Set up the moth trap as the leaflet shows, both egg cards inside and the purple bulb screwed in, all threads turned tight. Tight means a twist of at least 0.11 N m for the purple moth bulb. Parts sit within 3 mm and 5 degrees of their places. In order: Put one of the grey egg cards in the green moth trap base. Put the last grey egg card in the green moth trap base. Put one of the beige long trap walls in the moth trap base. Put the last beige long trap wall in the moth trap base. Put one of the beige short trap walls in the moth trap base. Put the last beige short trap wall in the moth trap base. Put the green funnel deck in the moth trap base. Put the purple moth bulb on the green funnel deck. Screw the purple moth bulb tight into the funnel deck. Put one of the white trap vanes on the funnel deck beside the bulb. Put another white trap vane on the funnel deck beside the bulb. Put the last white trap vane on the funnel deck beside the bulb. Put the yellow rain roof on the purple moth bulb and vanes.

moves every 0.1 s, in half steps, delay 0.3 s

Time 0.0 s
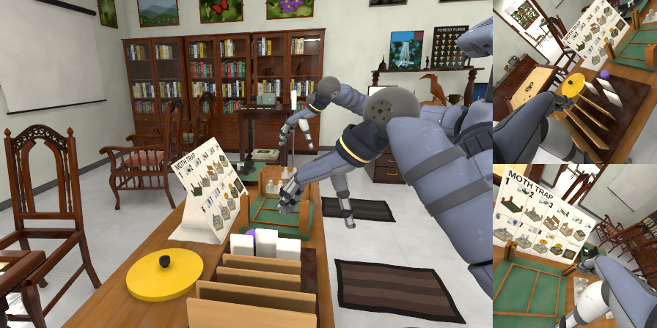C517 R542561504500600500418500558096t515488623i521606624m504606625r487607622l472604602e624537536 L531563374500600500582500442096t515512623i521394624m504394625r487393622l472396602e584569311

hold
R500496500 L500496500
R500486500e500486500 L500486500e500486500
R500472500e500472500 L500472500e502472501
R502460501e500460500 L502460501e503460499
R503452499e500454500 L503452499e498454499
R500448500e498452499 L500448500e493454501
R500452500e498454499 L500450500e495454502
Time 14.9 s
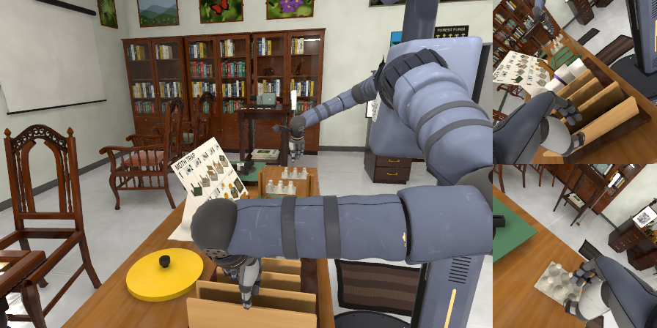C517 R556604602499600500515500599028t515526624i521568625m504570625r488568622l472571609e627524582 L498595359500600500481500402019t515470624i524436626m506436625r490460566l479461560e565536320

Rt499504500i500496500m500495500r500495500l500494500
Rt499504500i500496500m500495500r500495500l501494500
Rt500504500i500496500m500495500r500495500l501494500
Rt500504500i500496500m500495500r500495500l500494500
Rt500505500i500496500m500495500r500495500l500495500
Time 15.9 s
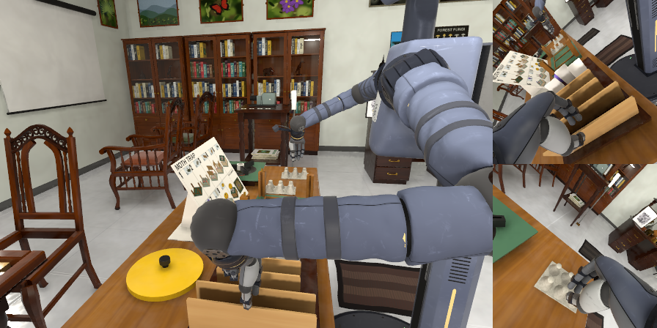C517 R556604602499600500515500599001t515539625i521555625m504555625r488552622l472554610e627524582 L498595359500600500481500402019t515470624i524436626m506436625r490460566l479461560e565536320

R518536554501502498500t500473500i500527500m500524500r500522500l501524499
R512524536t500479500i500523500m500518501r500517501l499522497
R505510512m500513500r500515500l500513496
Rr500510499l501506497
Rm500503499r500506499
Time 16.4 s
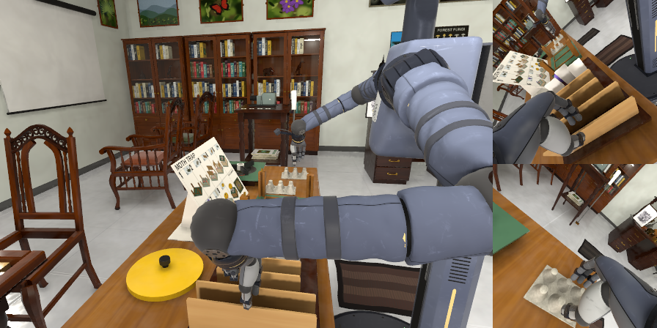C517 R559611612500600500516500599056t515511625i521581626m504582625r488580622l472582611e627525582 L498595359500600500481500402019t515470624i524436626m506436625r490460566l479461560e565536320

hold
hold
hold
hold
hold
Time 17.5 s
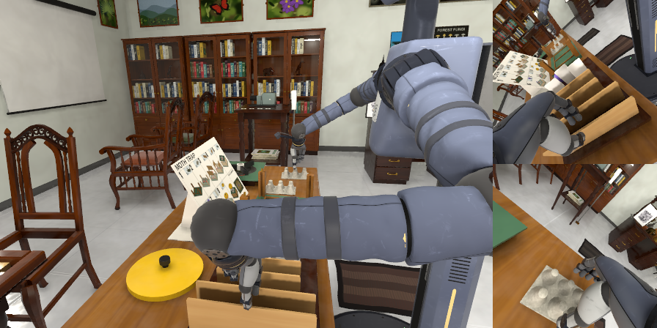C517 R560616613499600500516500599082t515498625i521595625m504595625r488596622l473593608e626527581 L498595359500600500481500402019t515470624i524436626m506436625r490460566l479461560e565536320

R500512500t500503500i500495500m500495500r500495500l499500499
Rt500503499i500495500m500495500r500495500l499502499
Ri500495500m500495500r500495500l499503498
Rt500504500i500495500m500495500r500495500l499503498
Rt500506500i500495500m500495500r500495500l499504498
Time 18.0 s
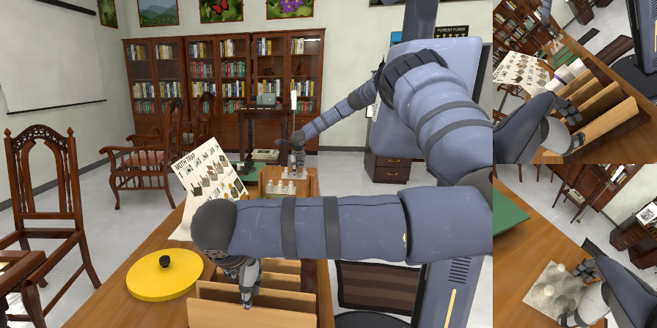C517 R560623613499600500516500599071t515502625i521588625m504588625r488589622l473583611e623531580 L498595359500600500481500402019t515470624i524436626m506436625r490460566l479461560e565536320

Rt500502500i500495500m500500501r500495500l499508498
Ri500495500m500501500r500495500
Rt500504501i500499500m500499500r500496500
Rt500509500i500498500m500497499r500497500
Rt500514500i500496500m500496500
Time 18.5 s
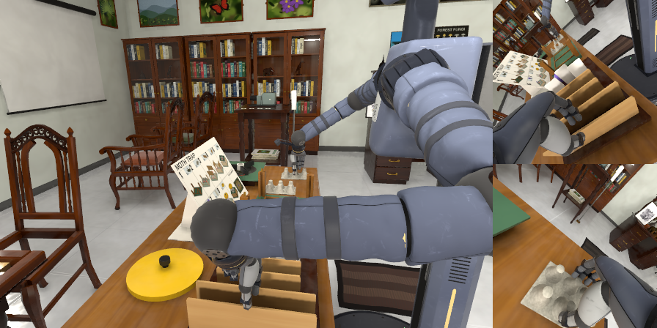C517 R560623613499600500516500599064t515504624i521581625m504585626r488581622l473586610e623531580 L498595359500600500481500402019t515470624i524436626m506436625r490460566l479461560e565536320

Rt500514499i500495499m500496499
R502498501i500494499m500495499r500499500
R502496501i500493499m501494499
R500492500m501493499
R498486499i499494500
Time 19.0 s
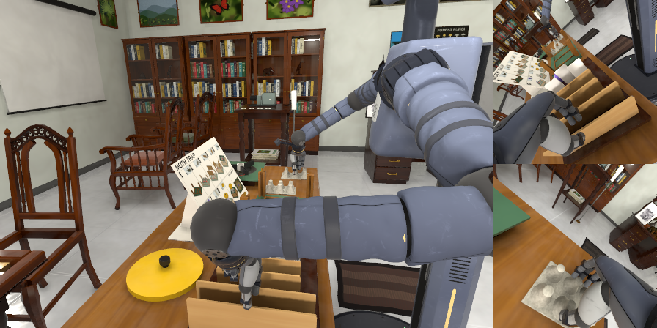C517 R560623613499600500516500599061t515508624i521581625m503586625r488578622l472590609e623531580 L498595359500600500481500402019t515470624i524436626m506436625r490460566l479461560e565536320

R500476500
R501466498
R499452497
R495444488
R486444460
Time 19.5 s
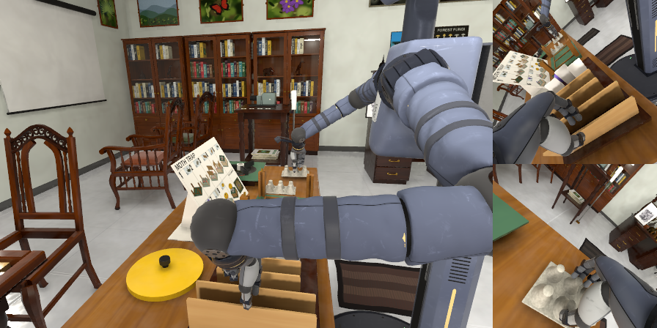C517 R560619613500600500516500599060t515508624i521580625m504585625r488577622l472590609e625529581 L498595359500600500481500402019t515470624i524436626m506436625r490460566l479461560e565536320

R477446430
R471448416500502500500
R471448411
R470448410498502499500
R469450412
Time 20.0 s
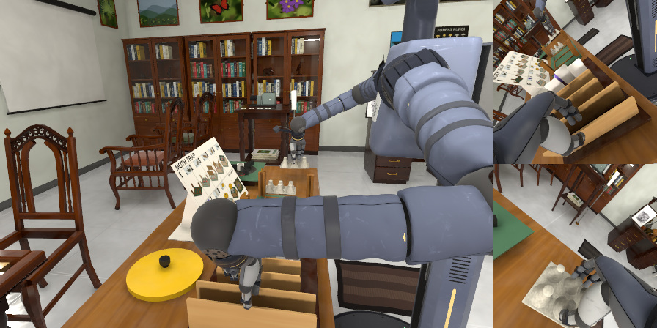C517 R556604603499600500516500599060t515508624i521580625m504585625r488577622l472590609e627524582 L498595359500600500481500402019t515470624i524436626m506436625r490460566l479461560e565536320

R470450413498502499500
R471452411e449506497
R469456407500502500500e437506495
R469464407e425500491
R468476405498502499500e415490488
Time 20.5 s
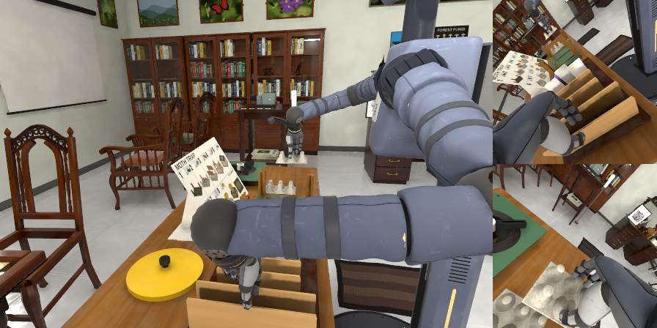C517 R549590578499600500518500598060t515508624i521580625m504585625r488577622l472590609e620526582 L498595359500600500481500402019t515470624i524436626m506436625r490460566l479461560e565536320

R469486403498504499500e407482483
R468494400t501512500e402482475
R469498398498502499500e398476466
R471500399499504497500e396474456
R474504403e403482449
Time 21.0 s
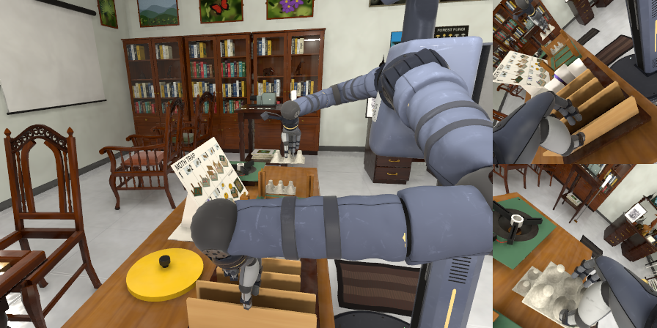C517 R541583552499600500521500598060t515508624i521580625m504585625r488577622l472590609e599524579 L498595359500600500481500402019t515470624i524436626m506436625r490460566l479461560e565536320

R477520414500504500500e416484449
R482538429e430488450
R489556446497502501500e443486455
R494572460498502499500e448490453
R495578468500504500500e456504455
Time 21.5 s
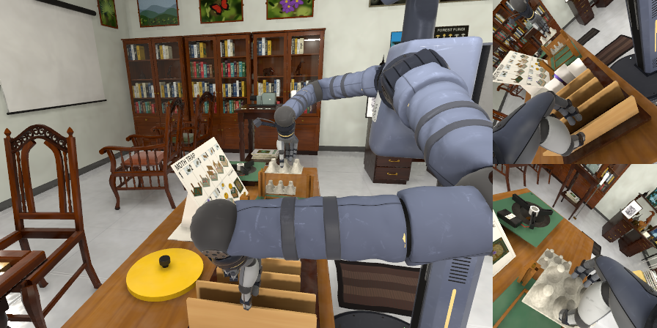C517 R533586527500600501524499597060t516508625i521580625m504585625r488577622l472590609e572519566 L498596359500600500481500402019t515470624i524436626m506436625r490460566l479461560e565536320

R495576468
R498566471498502499500
R498554478
R499536486
R499522490499500502500
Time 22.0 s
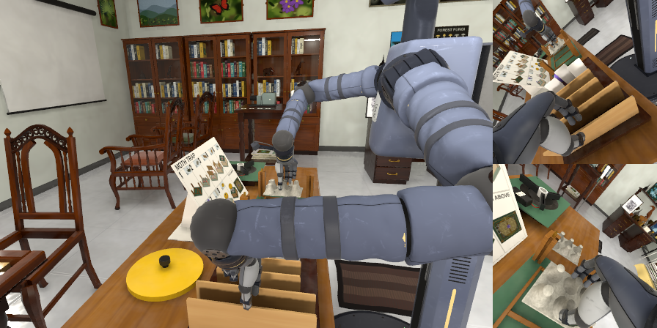C517 R532605516500600500526500597060t516508625i521580625m504585625r488577622l472590609e559520553 L498596359500600500481500402019t515470624i524436626m506436625r490460566l479461560e565536320

R498510495
hold
hold
hold
R501502503
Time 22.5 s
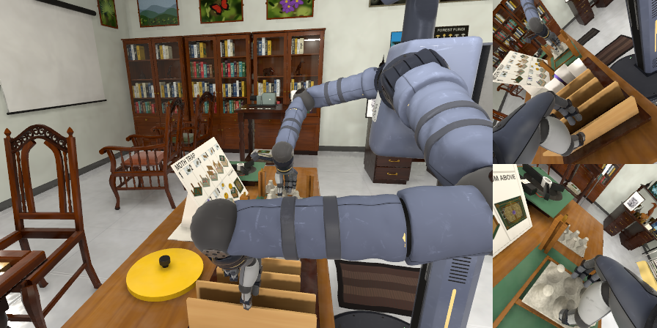C517 R531613513500600500527501596060t516508625i521580625m504585625r488577622l472590609e557527549 L498595359500600500481500402019t515470624i524436626m506436625r490460566l479461560e565536320

R502504505502500501500
R501504507503498504500
R501504507
R501506507501498503500
R499508506
R501508503
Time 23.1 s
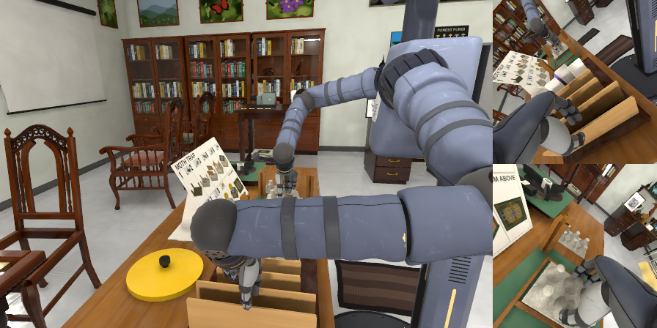C517 R531613514498600501526500597060t516508625i521580625m504585625r488577622l472590609e557527549 L498595359500600500481500402019t515470624i524436626m506436625r490460566l479461560e565536320

R500510500502500501500
R500510500
R500508500
R500508500
R500508500
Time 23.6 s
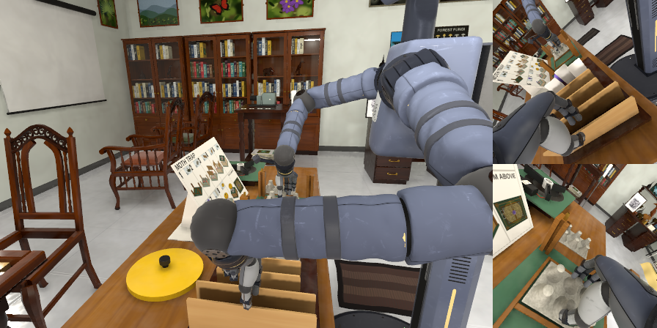C517 R531616515497600501525499597060t516508625i521580625m504585625r488577622l472590609e558528549 L498595359500600500481500402019t515470624i524436626m506436625r490460566l479461560e565536320

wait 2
Rt500509500i499496500m501495500
R500500500t500503500i500499500m500498500
Rt500499500i500501500m500501500r500501500l500501500
Rt500498500i500502500m500502500r500503500l500502499
Rt500497500i500503500m500503500r500504500l500504499
R500498500t500496500i500504500m500504500r500505500l500505498
R502486501t500494500i500511500m500507500r500514500l500507497
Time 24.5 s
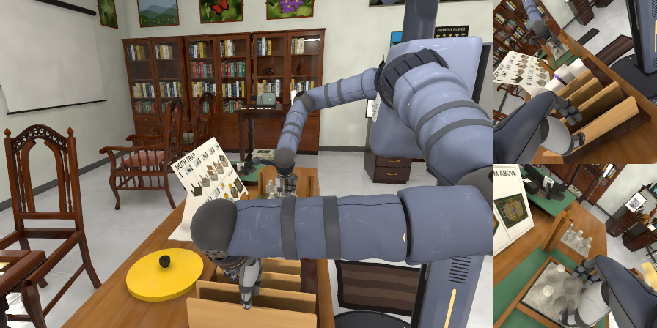C517 R531617515497600502525499597063t516506624i521581626m504587625r488577622l472590609e558529548 L498595359500600500481500402019t515470624i524436626m506436625r490460566l479461560e565536320

R501472503t500498500i500508500m500503500r500511500l500502499
R501458514t499496500i500508500m500504500r500511500l500502499
R501450530498498499500
R505462557l500501500
R508482584499498497500l500499500
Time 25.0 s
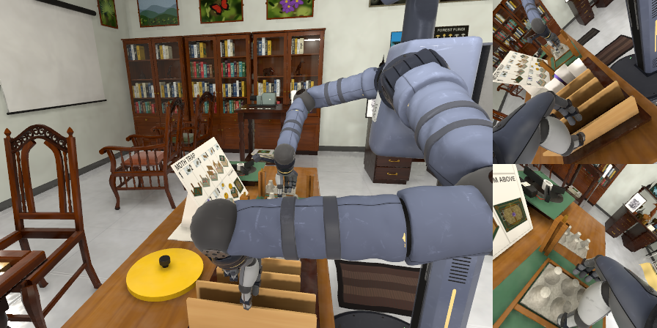C517 R531613515497600502525499597076t516501625i521592626m504593626r488592622l472596607e558527549 L498595359500600500481500402019t515470624i524436626m506436625r490460566l479461560e565536320

R509494596499496497500l500499500
R509498596
R509500596501498498500l500499501
R509500596501496498500
R510504594l500499501
